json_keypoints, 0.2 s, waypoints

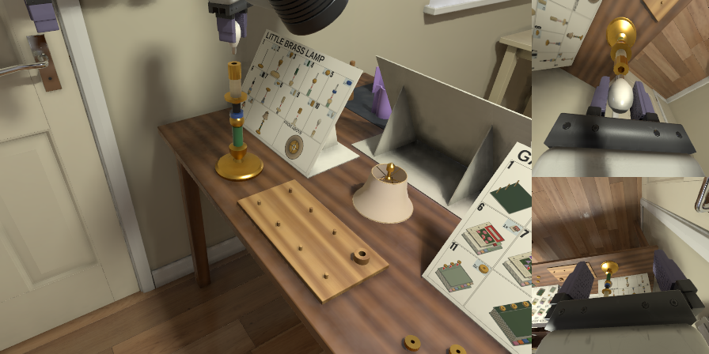R 633 -225 408, 0 0 -100, 0 -100 0, 94. L 283 -79 360, -1 0 -100, 87 49 -1, 34. Base. Camera 688 705 615, -43 -68 -59, -85 53 0
{"right": {"points": [633.4, -225.0, 527.8, 633.5, -168.1, 407.8, 633.5, -282.1, 407.9]}, "left": {"points": [283.7, -78.5, 480.3, 306.4, -65.5, 360.1, 259.6, -92.0, 360.4]}, "base": [0.0, 0.0, 0.000]}

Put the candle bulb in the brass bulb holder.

{"right": {"points": [633.7, -224.6, 527.9, 633.7, -167.6, 407.9, 633.7, -281.6, 408.0]}, "left": {"points": [283.8, -79.1, 461.4, 303.4, -67.8, 341.5, 263.9, -89.4, 341.4]}, "base": [-0.6, 0.0, 0.000]}
